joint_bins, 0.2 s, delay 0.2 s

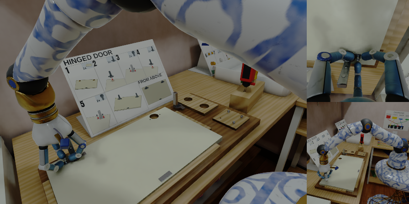R joints -18 56 9 69 -9 55 -36, 600 227 47, 1 0 -100, 43 90 0, 20, tips 0 -18 132, 16 9 132, -16 9 133. Torso joints 516. Base. Camera 136 256 416, 69 -54 -48, -65 -76 -9

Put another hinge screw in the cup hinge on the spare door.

127 105 129 167 128 112 134 36 128 128 128 128 128 128 128 128 128 128 128 128 128
